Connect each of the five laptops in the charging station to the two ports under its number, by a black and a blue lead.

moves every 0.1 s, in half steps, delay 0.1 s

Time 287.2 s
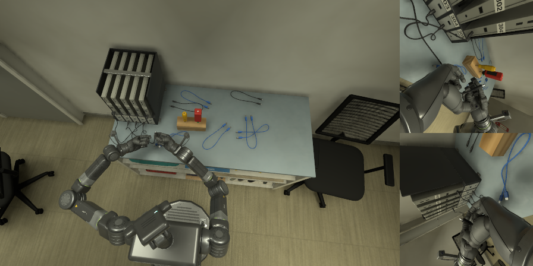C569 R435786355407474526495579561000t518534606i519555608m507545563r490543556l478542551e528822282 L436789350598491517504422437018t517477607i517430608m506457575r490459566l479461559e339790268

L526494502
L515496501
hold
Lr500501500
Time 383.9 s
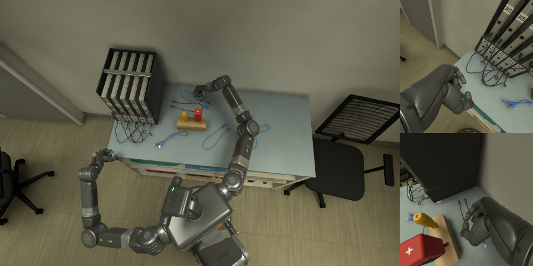C569 R497805419465580451430513571000t517537607i519552608m507543574r490540567l479539559e568783360 L377808333565567535569468435012t517472607i518434608m507456574r490460566l478460559e371796226

R525626529527472505500t500503500
R520604522523476503500t500504500
R515574515517482502500t500505499
R508536506511490501500t500502498i500497498r500500499
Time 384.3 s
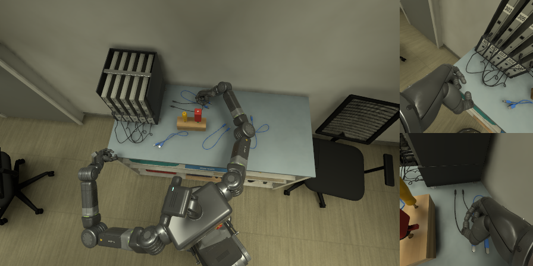C569 R501826424470586458420501560000t517540607i519552608m507543574r490540567l479539559e564790360 L377808333565567535569468435012t517472607i518434608m507456574r490460566l478460559e371796226

R504512502t500502498m500500498r500500497l500500498
R501498498m500500497
Rt501502499m500500497r500500497l500500497
Rm500500497r500500497l501501498
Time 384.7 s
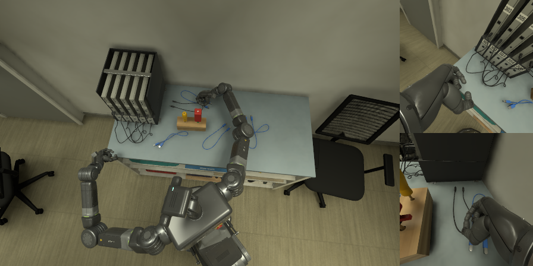C569 R502828425471587459419500558000t517540606i519551608m507543571r490540564l478539557e563791360 L377808333565567535569468435012t517472607i518434608m507456574r490460566l478460559e371796225

R494508499m500500497
R482526500r500501498l500501499
R473544499l500500499
R470552500
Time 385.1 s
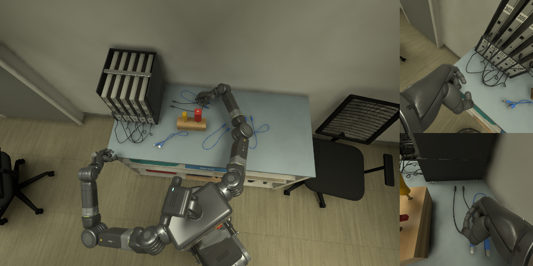C569 R499832425471587459419500558000t517540606i519551608m507544569r490541561l478540555e560793360 L377808333565567535569468435012t517472607i518434608m507456574r490460566l478460559e371796226

R475550500
R484540500
R497528496
R506518492t500501499
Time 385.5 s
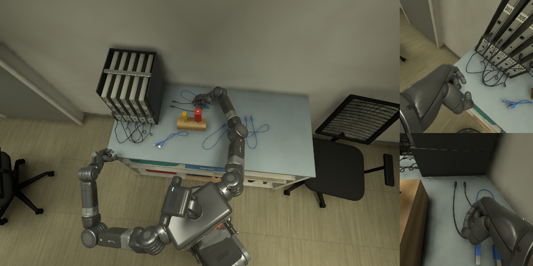C569 R495841425471586459419500558000t518540606i519551608m507543569r490541561l479540555e556796360 L377808333565567535569468435012t517472607i518434608m507456574r490460566l478460559e371796225

R516510486e523504494
R524506481t500505497i501494496
R532506478t501510495i502490494m500501498r500501498l500500499
R536506476t501511494i502489493m500500497r500501497l500501498
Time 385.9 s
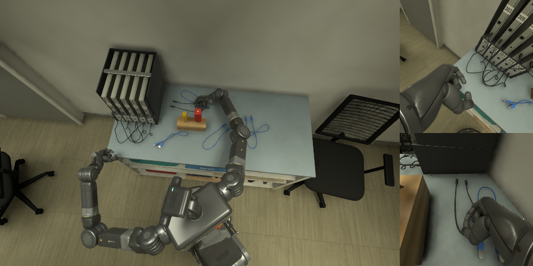C569 R499842422470587460419499558000t518540605i519551607m507544568r490541560l478540554e562796358 L377808333565567535569468435012t517472607i518434608m507456574r490460566l478460559e371796225

R538504475499502497500t501511494m500500497
R541504474i502489494m500500497r500501497l501501498
R544504476501504498500l500501498
R548504478502504496500m500501498
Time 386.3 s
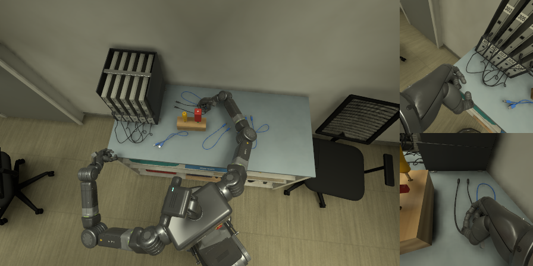C569 R507842418471587461420500560000t518541606i520550607m507544564r490543557l478542552e571797355 L377808333565567535569468435012t517472607i518434608m507456574r490460566l478460559e371796226

R554504479503506495500r500501499
R558504481503506495500
R563504484505508496500
R566504490506508494500m500500499
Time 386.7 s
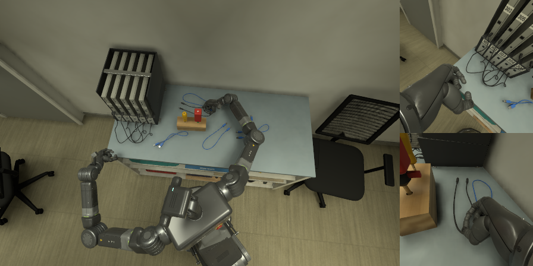C569 R516842416472589464422501563000t518540606i520550607m507545563r490543556l478542551e582795350 L377808333565567535569468435012t517472607i518434608m507456574r490460566l478460559e371796226

R570504497504510493500
R572504505504510493500
R576504511506512492500
R578504519506512492500e528476486
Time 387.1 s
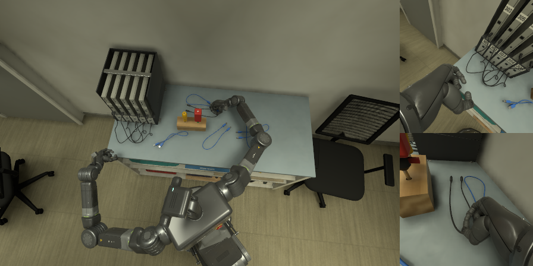C569 R530842417474592470427502569000t518540606i520550607m507545562r490543556l478542551e589792346 L377808333565567535569468435012t517472607i518434608m507456574r490460566l478460559e371796226

R579504522506512492500
R578504524505512491500
R577504521506512489500
R579504522506512489500
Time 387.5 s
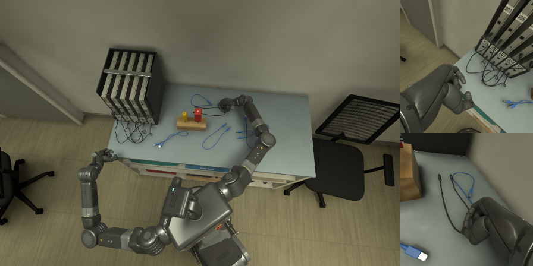C569 R544842422476594475433503574000t518540606i520550607m507545562r490543556l478542551e593788344 L377808333565567535569468435012t517472607i518434608m507456574r490460566l478460559e371796226

R580504520507512490500
R581504518506512492500
R584504513506512492500
R581504509506512492500
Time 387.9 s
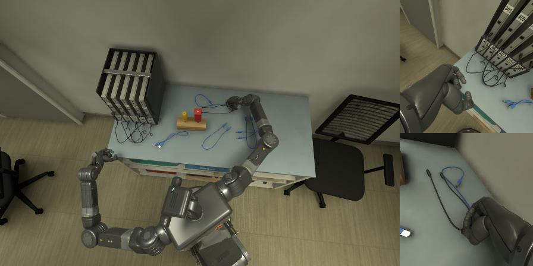C569 R559842426479596481439502579000t518540606i520550607m507545562r490543556l478542551e596786342 L377808333565567535569468435012t517472607i518434608m507456574r490460566l478460559e371796226

R581504505505512491500
R580504502505510491500
R583504501505510491500
R582504499506510492500
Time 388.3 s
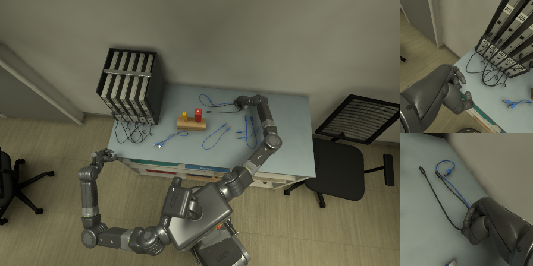C569 R572842427482597486444502583000t518540606i520550607m507545562r490543556l478542551e599783340 L377808333565567535569468435012t517472607i518434608m507456574r490460566l478460559e371796226

R582504499506510492500
R582504499505510491500
R582504499504512493500
R581504498504512493500
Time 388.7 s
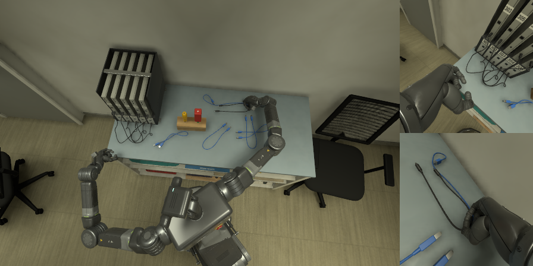C569 R587842428486599490450501587000t518540606i520550607m507545562r490543556l478542551e602780337 L377808333565567535569468435012t517472607i518434608m507456574r490460566l478460559e371796226

R581504498506510492500
R581504500506510492500
R577504500504510493500
R566504499504508493500
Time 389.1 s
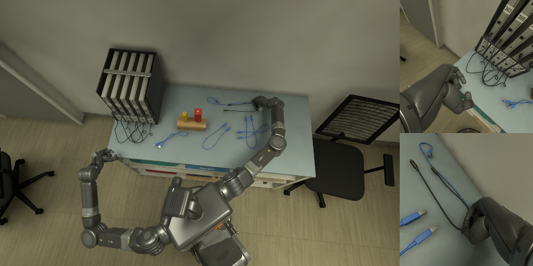C569 R603842428490599495457500590000t518540606i520550607m507545562r490543556l478542551e603779337 L377808333565567535569468435012t517472607i518434608m507456574r490460566l478460559e371796226

R549504497503506495500
R529504497
hold
hold
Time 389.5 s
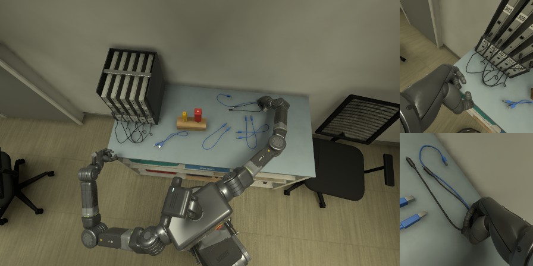C569 R608842428492600497459500591000t518540606i520550607m507545562r490543556l478542551e602780337 L377808333565567535569468435012t517472607i518434608m507456574r490460566l478460559e371796226

hold
R494488499t501509495i502492495m500500501 L509498505503508511500
R485470499t500501498i500501498m500500504r500498503l500499501 L517496511507516524500
R479436500t500491500i499512500m499499509r500498507l500499504 L531494519513526539500
R470414500t500487502i498515501m500499506r500498508l501498505 L536494522515532549500
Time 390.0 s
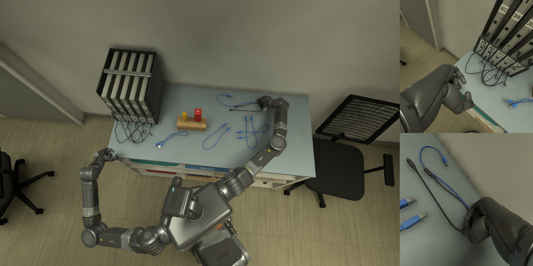C569 R607839428492600496459500591000t518540605i519552606m507545565r490542558l478541552e604776336 L379808335560572533567477429012t517472607i518434608m507456574r490460566l478460559e371796227

R442410503m500500503r500499506 L540494523519536553500
R407424505t500494501m500500502r500499503 L540496523518538555500
R379442506499500502500m500500505r500500502l500500502 L541496524518538555500
R366452508i500501500r500500501 L543496525517538557500
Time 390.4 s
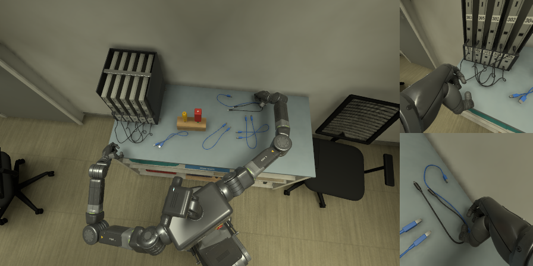C569 R591823430492600496459500591012t518528607i517565608m506544572r490540565l479540557e606768333 L387808340537588530548510413012t517472607i518434608m507456574r490460566l478460559e371797230

R360458507l500500502 L543496525519538558500
R358458508501500503500e476542528 L542498523519538558500
R359458509500502504500e464546537 L542498523520538556500
R359458509l500500501 L542500520517538552500
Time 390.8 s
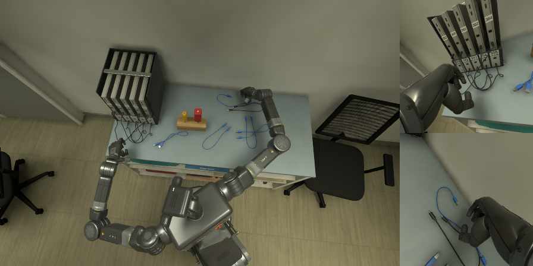C569 R564815431491599496459500591012t518528607i517566608m507544575r490540566l478540559e602775338 L394808345510593535516534407012t517472607i518434608m507456574r490460566l478460559e372798234

R360458507 L534498516515530544500
R362460508499500502500 L524498510511522531500
R360458507l501499501 L513498505507512517500
R360458507
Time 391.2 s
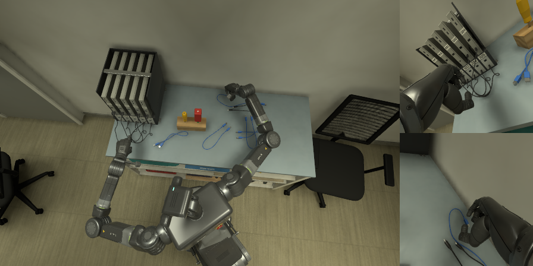C569 R538808434489599495459500591012t518528607i517566608m507544575r490540566l478539559e589783349 L399807348494591542492541409012t517472607i518434608m507456574r490460566l478460559e373798236

R360458507
R362458508499500502500 L499498497
R362458508
R360458507501500503500
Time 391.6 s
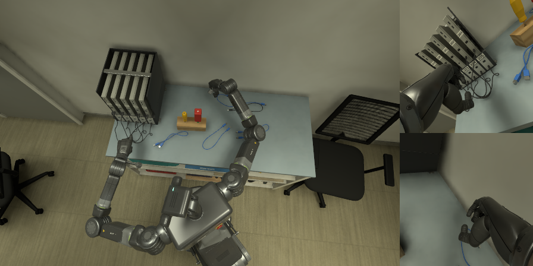C569 R511801435488599494459501591012t518528607i517566608m507544575r490540566l479539560e570785359 L399808348494591542492541409012t517472607i518434608m507456574r490460566l478460559e373798236

R361460505
R373462505
R396468503499500502500e413470519
R424476502
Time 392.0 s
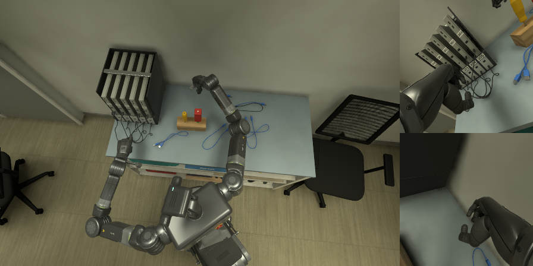C569 R489794437488599494459500591012t518528607i517566608m507544575r490540566l479539560e550780365 L398808348494591542492541409012t517472607i518434608m507456574r490460566l478460559e373798236

R462486500
hold
R501498498
hold
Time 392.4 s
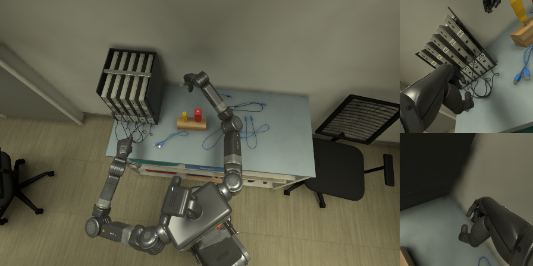C569 R481792437487599494459501591012t518528607i517566608m507544575r490540566l479539560e545778365 L398808348494591542492542409012t517472607i518434608m507456574r490460566l478460559e373798236

hold
hold
B499499499
B495494494
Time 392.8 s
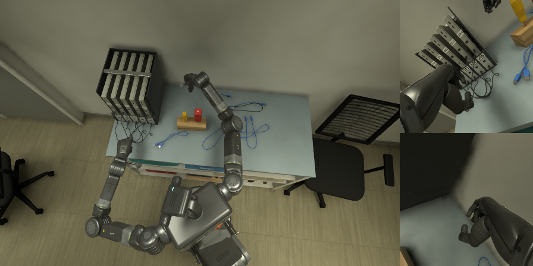C569 R482792437487599494460500591012t518528607i517566608m507544575r490540566l479539560e546778365 L399808348494591542492542409012t517472607i518434608m507456574r490460566l478460559e373798236

B486483483
B476471471
R514496499 B467462461
B462456456
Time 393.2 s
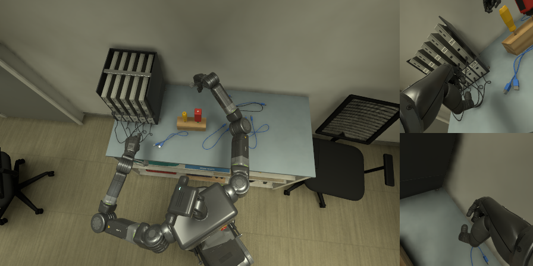C569 R509792437487599495466500594012t518528607i517566608m507544575r490540566l479539560e568778360 L419808354498591542485542410012t517472607i518434608m507456574r490460566l478460559e386798244

B461454454
B463457457
B468464462
B476473471
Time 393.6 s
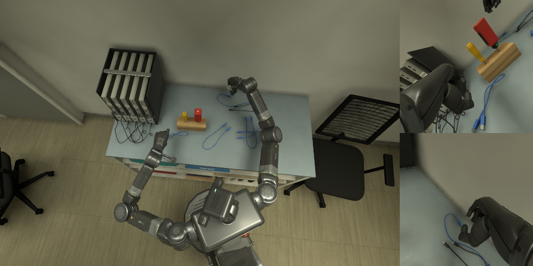C569 R561792430486599497479500598012t518528607i517566608m507544575r490540566l479539560e605778348 L462807360503591542473541413012t517472607i518434608m507456574r490460566l478460559e410798254

B487484483
hold
hold
hold
